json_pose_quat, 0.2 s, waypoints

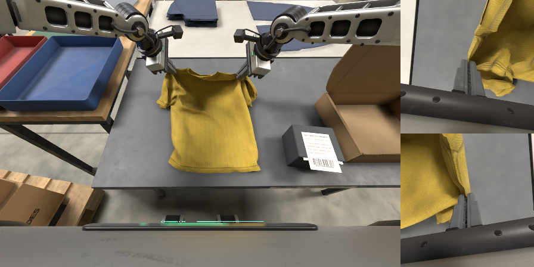R 581 -143 103, 33 29 -90, 94 0 35, 3. L 602 99 109, 38 -29 -88, -92 0 -40, 2. Base. Head 0 58. Camera 109 0 467, 53 0 -85, 0 -100 0
{"right": {"position": [0.581, -0.143, 0.103], "rotation": [0.021, 0.671, 0.705, 0.226], "gripper": 0.003}, "left": {"position": [0.602, 0.099, 0.109], "rotation": [0.041, -0.664, 0.705, -0.246], "gripper": 0.002}, "base": [0.000, 0.000, 0.000], "head": [-0.001, 1.014]}

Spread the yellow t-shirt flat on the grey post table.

{"right": {"position": [0.601, -0.143, 0.082], "rotation": [0.034, 0.668, 0.706, 0.233], "gripper": 0.001}, "left": {"position": [0.623, 0.099, 0.086], "rotation": [0.055, -0.664, 0.702, -0.253], "gripper": 0.001}, "head": [-0.001, 1.012]}
